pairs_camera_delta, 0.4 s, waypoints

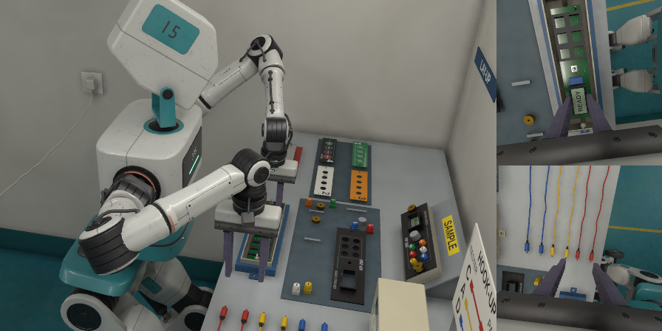R -7 228 1244, -5 87 49, -98 -13 13, 60. L 59 133 1626, -5 87 50, -98 -13 13, 33. Base. Camera 955, 5 -87 -50

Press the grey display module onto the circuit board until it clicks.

R: position x=+0 y=+0 z=+0 rotation rx=-0.1 ry=-0.3 rz=-0.4 | L: position x=+0 y=+3 z=+2 rotation rx=+0.0 ry=-0.2 rz=+0.0 grip=+15 | base forward=+1 left=+0 turn_left=+0.0
